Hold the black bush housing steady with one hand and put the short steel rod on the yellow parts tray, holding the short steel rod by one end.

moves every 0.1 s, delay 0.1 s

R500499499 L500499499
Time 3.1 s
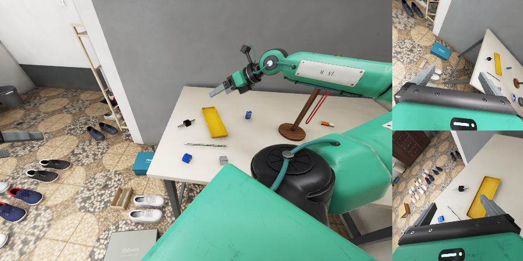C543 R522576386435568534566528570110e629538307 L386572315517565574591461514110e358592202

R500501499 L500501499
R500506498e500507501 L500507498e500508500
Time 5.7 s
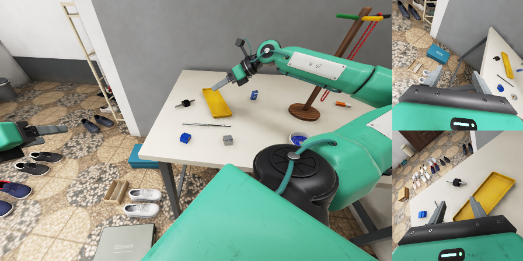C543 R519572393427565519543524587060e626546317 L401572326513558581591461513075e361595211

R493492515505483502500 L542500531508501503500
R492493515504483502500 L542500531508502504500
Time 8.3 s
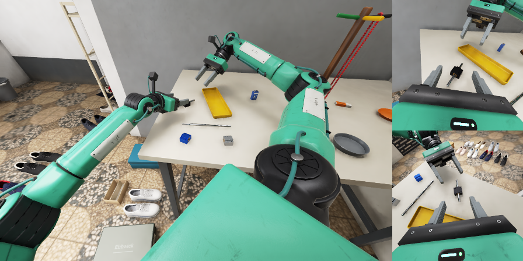C544 R504577413435563457445500583060e591560360 L482586394553534577582500443075e408585271

L500498497
hold
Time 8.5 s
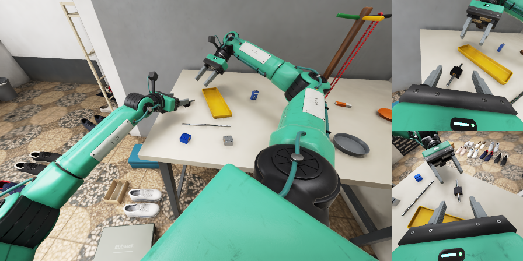C544 R504577413435563457445500583060e591560360 L482585394553534577582500443075e408585271

hold
R498501498500500500476 L502503503500502500480
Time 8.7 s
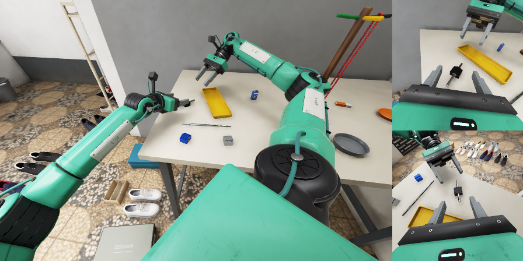C544 R504577413435563457445500583060e591560360 L482585394553534577582500443075e407585271

R497504496 L505508507500504499500
R496506496 L507512510501505499500
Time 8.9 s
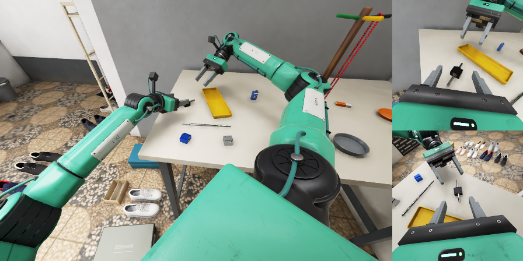C544 R504577413435563457445500583045e591560360 L483587395555534576581500442064e408585271

R497505496 L507513510501505500500
R496505496 L507513508501504500500
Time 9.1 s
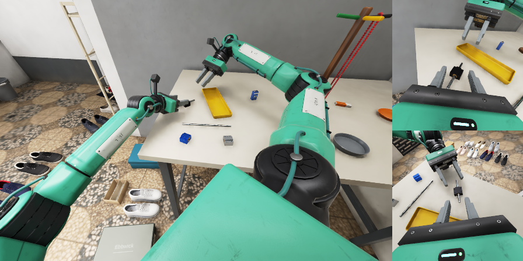C544 R503579412435563457445500583036e591560360 L484590398558533574579500438055e412586273

R496505496 L506512506500503500500e511493507
R496505496 L505509505e503481507
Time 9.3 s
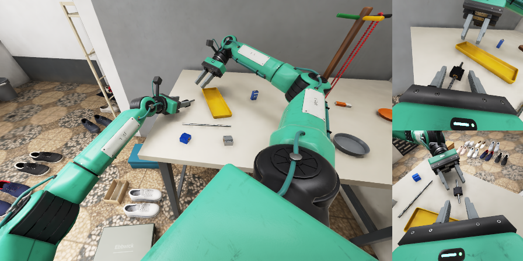C544 R502580411435563457445500583036e591560360 L486593400560533572577500436055e416588274

R497505496 L502504503e499479505
R497505496 L500502500500499500500e500489503
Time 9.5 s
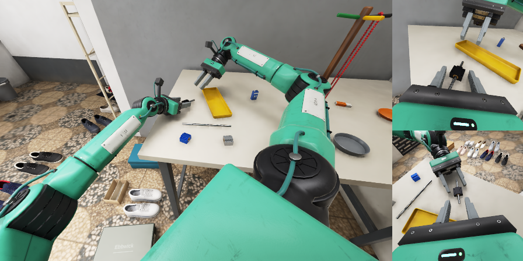C544 R501582411435563457445500583036e591560360 L487594401561533572576500435055e416583275

R496505496 L499500499e502496502
Le503500501
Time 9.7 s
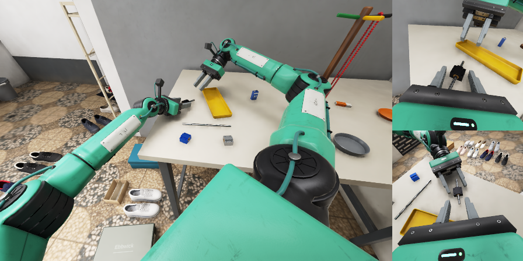C544 R501583410435563457445500583036e591560360 L487595401560533572577500436055e415580276

R499500498
hold
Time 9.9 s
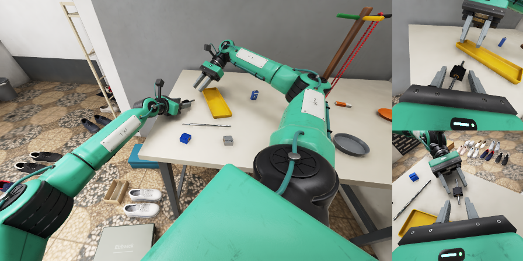C544 R500584410435563457445500583036e591560360 L487595401560534572577500436055e415580276

hold
hold
hold
R500498498
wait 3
R498503497500500500495 L500498499500500500495
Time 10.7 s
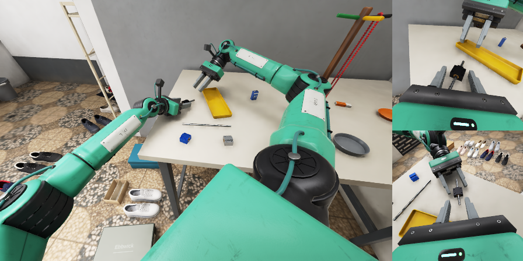C544 R500584410435563457445500583036e591560360 L487595401560534572577500436055e415580276

R495507495
R494509495500500500496 L500499498501500500495
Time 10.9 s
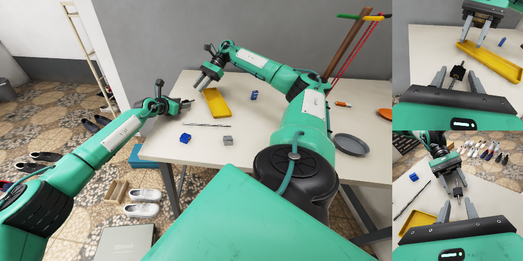C544 R500584410435563457445500583032e591561360 L487595401560534572577500436050e415580276

R494509495
R494510495 L500499498500500500495
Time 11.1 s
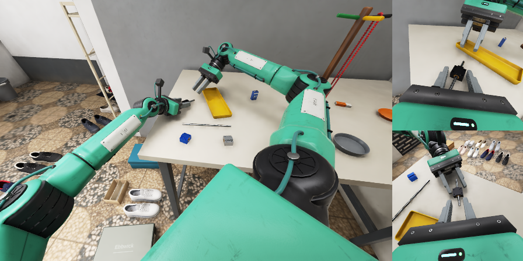C544 R498587409435563457445500583028e591561360 L487595401560533572577500436045e415580276

R495509495
R497505496 L500498499500500500495
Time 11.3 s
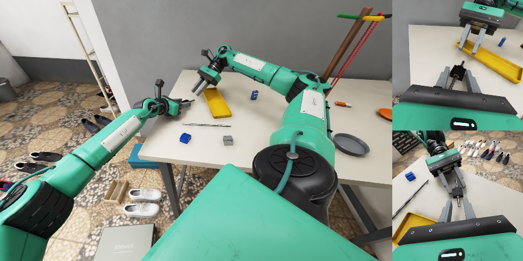C544 R497589408435563457445500583028e591561360 L487595401560533572577500436040e415580276

hold
L501498498500500500495
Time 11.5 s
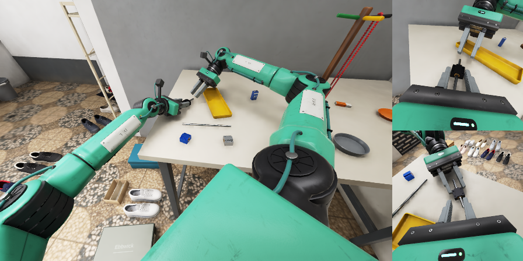C544 R496591407435563457445500583028e591561360 L487595401560533572577500436035e415580276

hold
hold
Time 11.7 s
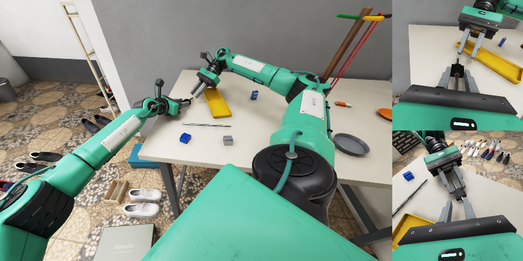C544 R496591407435563457445500583028e591561360 L487595401560533572577500436033e415580276

R500498499
L500499498500500500495
R498498499501497499500 L499499497
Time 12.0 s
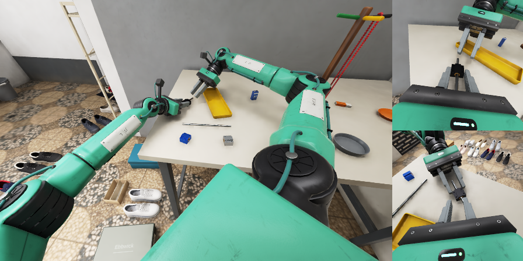C544 R496591407435563457445500583028e591561360 L487595401560534572577500436033e415580276

R496499499502493497500 L497498496500502500500
R493499500503491496500 L496498495
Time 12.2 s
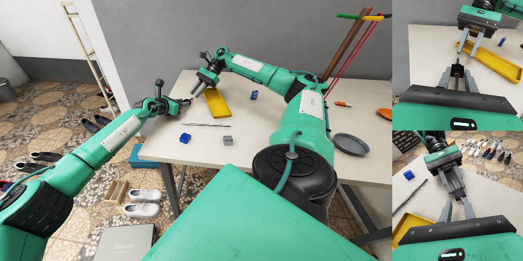C544 R496591408437564456442500582028e590562360 L487595401561534572577500436033e415580276

R493498500504490496500 L496498495500502500500
R494498500504489496500e478501512 L496498495501503500500
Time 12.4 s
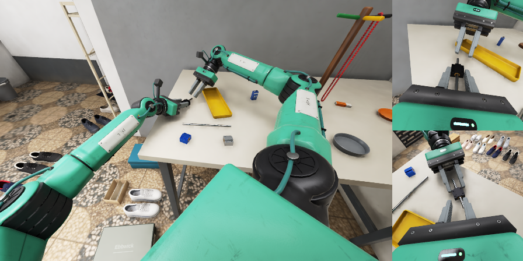C544 R494591408443567453436500577028e587562362 L486595400562534571576500434033e414581275

R494498499504489496500e478498512 L496498495
R495499499503491496500 L497499495500502500500
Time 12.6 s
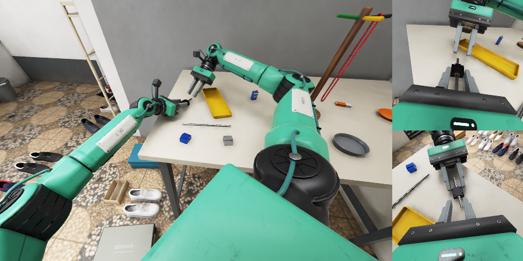C544 R493591408449570450430500572028e583563365 L485595400563533570574500433033e414582275

R497499499
hold
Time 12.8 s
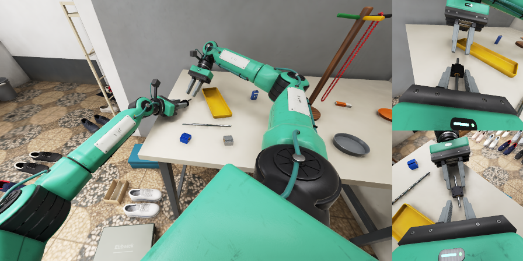C544 R492591408454572448426501567028e579562367 L484595399564534569573500432033e413582274

hold
hold
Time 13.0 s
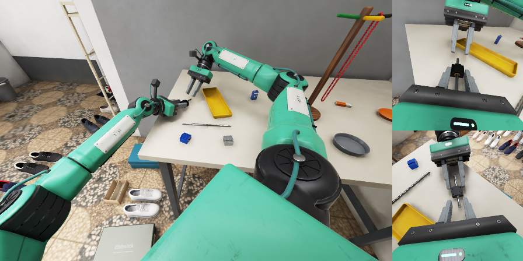C544 R492591408454572448426501567028e578562367 L484595399564534569573500432033e413583274

L500498498500500499510
L500498498500500499509
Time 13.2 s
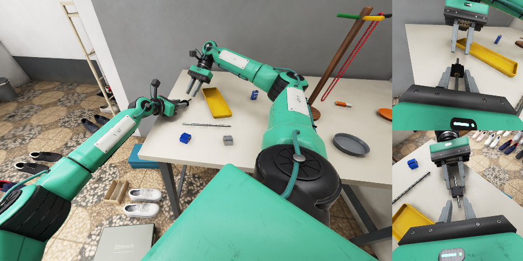C544 R492591408454572448426501567028e578562367 L484595399564533569573500432033e413583274

hold
hold
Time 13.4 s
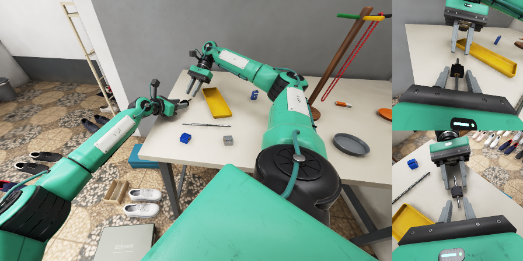C544 R492591408454572448426501567028e578562367 L484595399565533569573499432042e413583274

L501499500
L503499502
L505499503e509495505
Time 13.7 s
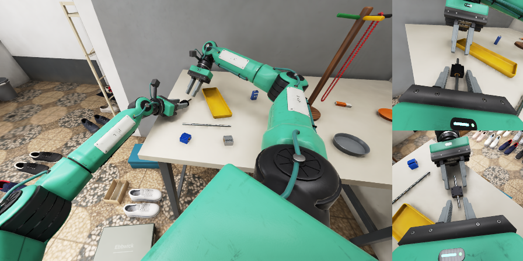C544 R492591408454572448426501567028e578562367 L484595399565533569573499432042e414583274

L505498503e505487504
L502498502501499501500e503487505
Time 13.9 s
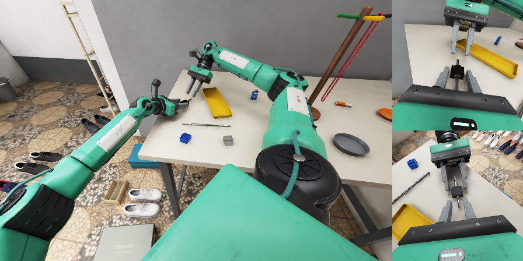C544 R492591408454572448426501567028e578562367 L485595400565533569573499432042e415582275

Le502494502
hold
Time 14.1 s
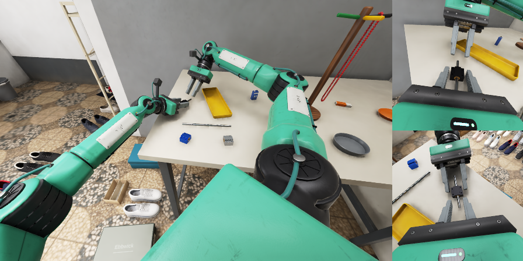C544 R492591408453572448426501567028e578562367 L486595401564533569573500432042e415579276

hold
hold
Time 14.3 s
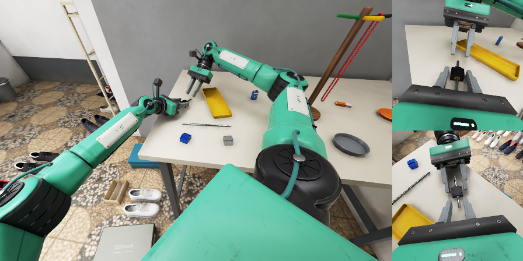C544 R492591408453572448426501567028e578562367 L486595401564533569574500432042e415578276

R499502497500500500496 L501498498500500500460
R497506495 L501498498500500500460
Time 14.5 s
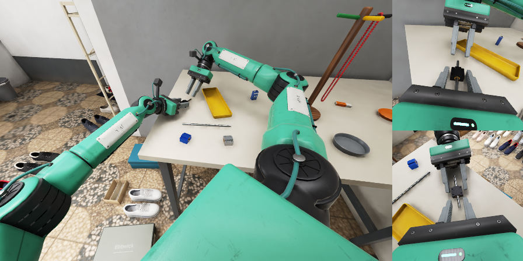C544 R492591408453572448426501567028e578562367 L486595401564533569574500432042e415578276

R496510494501499501500 L500499499500500500466
R496512494
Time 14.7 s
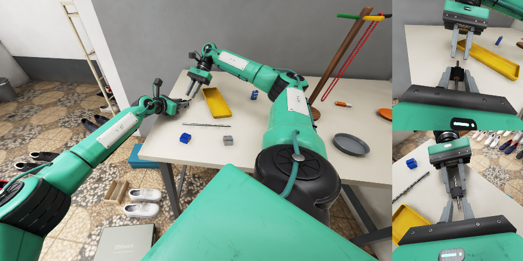C544 R491593407454572448426500567024e579562367 L486595401564533569574500432033e415578276

R497510495 L500499498
R497507496
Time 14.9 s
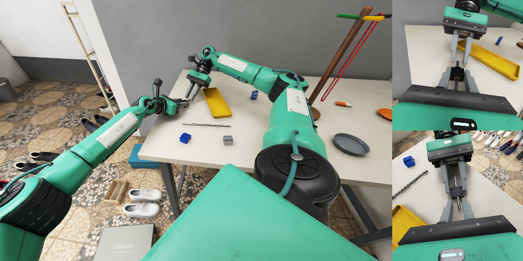C544 R490596406453572449426500567024e579563367 L486595401564533569574500432033e415578276

R498504497
hold
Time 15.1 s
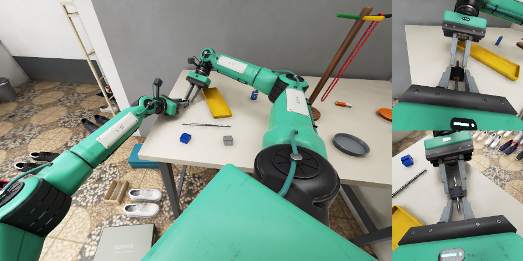C544 R490597406453572449426500567024e579563367 L486595401564533569574500432033e415578276

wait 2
R501498499500500500476
hold
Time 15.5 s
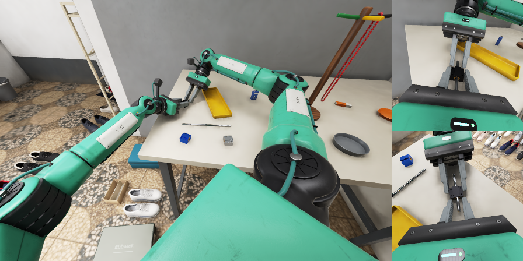C544 R490597406453572449426500567024e579564367 L486595401564533569574500432033e415578276

hold
hold
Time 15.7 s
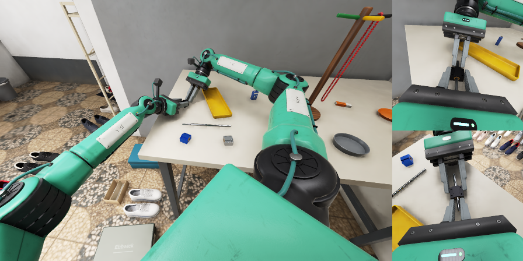C544 R490597406453572448426500567007e579564367 L486595401564533569573500432033e415578276

hold
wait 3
R502499501
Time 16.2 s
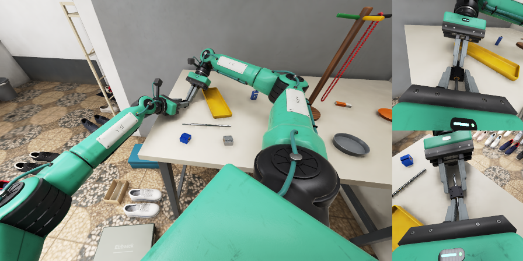C544 R490597406453572449426500567007e579564367 L486595401564533569573500432033e415578276

R504499503
R506499506
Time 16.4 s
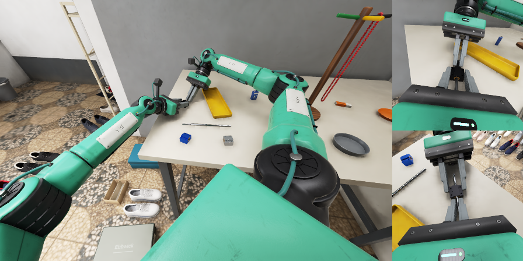C544 R490597406453572448426500567007e579564367 L486595401564533569573500432033e415578276

R508499508
R511498511
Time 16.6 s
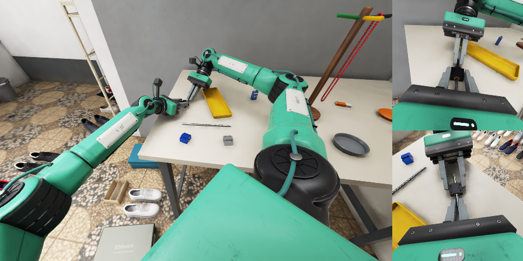C544 R492597408453572448426500567007e579564367 L486595401564533569573500432033e415578276

R512498513
R513499514
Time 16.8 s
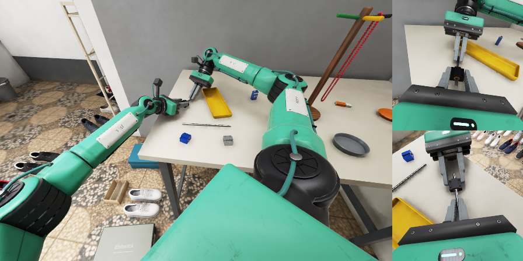C544 R494597411453572448426500567007e578564367 L486595401564533569573500432033e415578276

R513499514
R513499514
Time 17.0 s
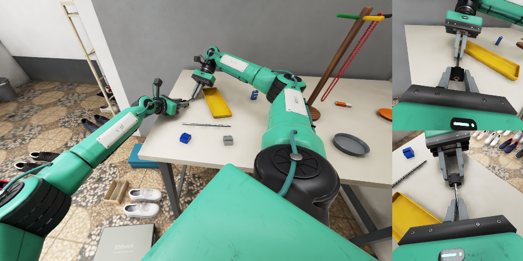C544 R497597414453572448425500567007e578564367 L486595401564533569573500432033e415578276

R513498514
R511498512
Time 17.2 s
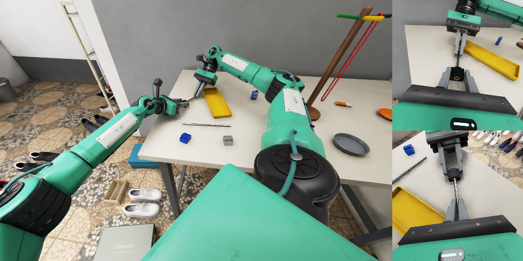C544 R500597417453572448426500567007e577564368 L486595401564533569574500432033e415578276

R509499509
R505499504
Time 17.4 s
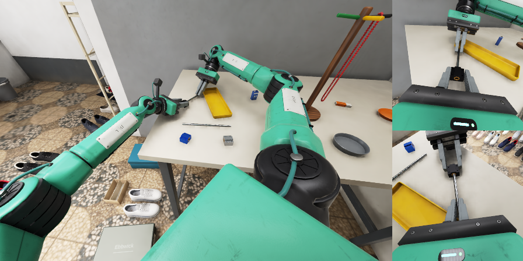C544 R502597420453572448426500567007e575564368 L486595401564533569574500432033e415578276

hold
R500498499
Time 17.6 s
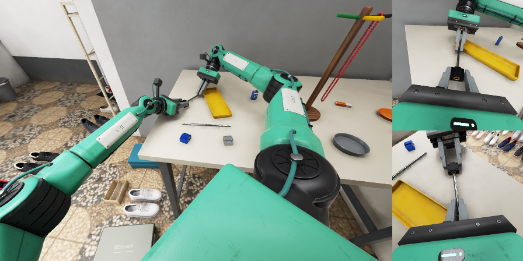C544 R503597421453572448426500567007e575564368 L486595401564533569574500432033e415578276

hold
R500497499
R500491499500503500500
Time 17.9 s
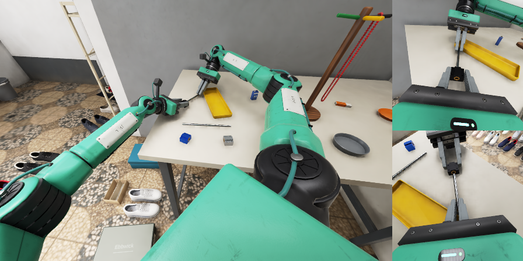C544 R503597421453572448426500567007e575564369 L486595401564533569574500432033e415578276

R499484500500507500500
R499482500500512500500
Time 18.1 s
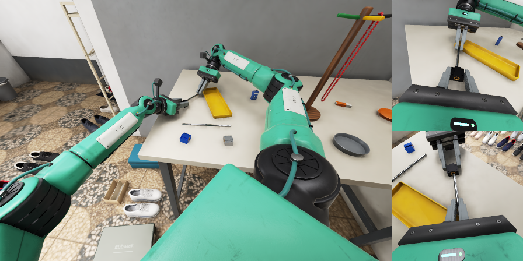C544 R503595421452572450428500569007e575564368 L486595401564533569574500432033e415578276

R499484500500516500500
R500485499500518500500
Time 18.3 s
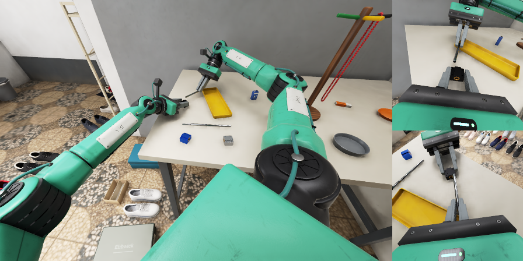C544 R503592422447572455435500576007e578563367 L486595401564533569574500432033e415578276

R501486498500518500500
R502487496500518500500
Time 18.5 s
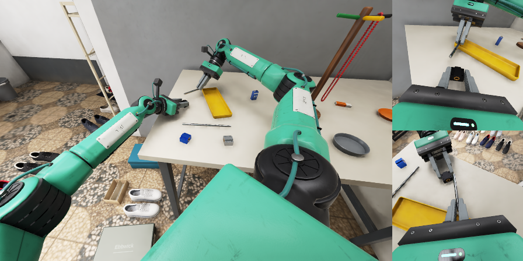C544 R503589422442572463446500584007e583562365 L486595401564533569574500432033e415578276

R503489495500518501500
R505491494500518501500
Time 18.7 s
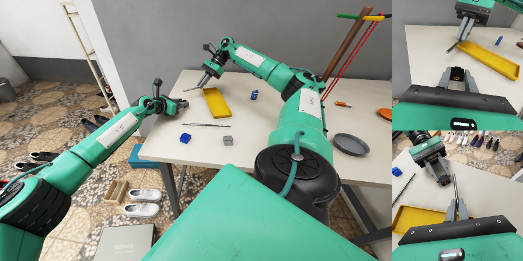C544 R503587421438572471458500591007e588561362 L486595401564533569574500432033e415578276

R506492493500518500500
R506493492500518500500
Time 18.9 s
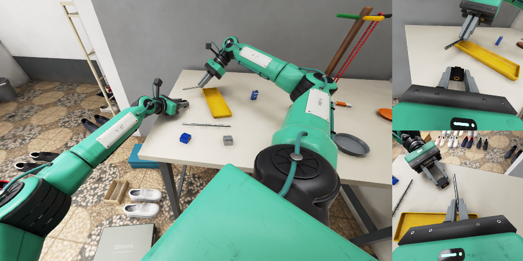C544 R504585420434572480471500596007e594559358 L486595401564533569574500432033e415578276

R506494492500518500500
R507495492500518500500
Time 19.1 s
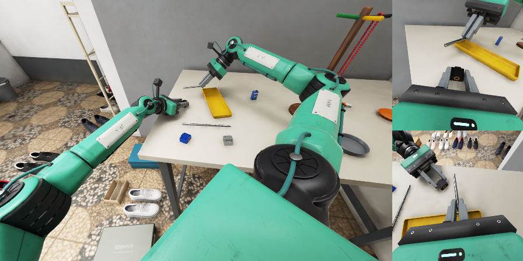C544 R505584418432573489485500599007e599558354 L486595401564533569574500432033e415578276

R508495492500518500500
R508496492500518500500
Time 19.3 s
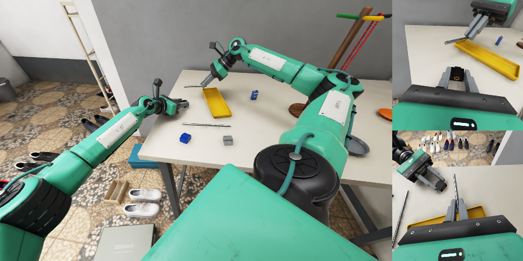C544 R507583417431573499498500600007e604556350 L486595401564533569574500432033e415578276

R508497492500518500500e517498483
R508497492500518500500
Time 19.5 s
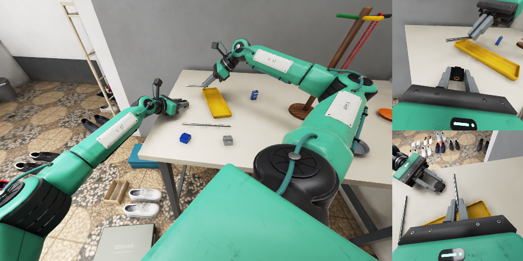C544 R509583415432573508512500599007e608555345 L486595401564533569574500432033e415578276

R508496492500518500500
R508497491500518500500
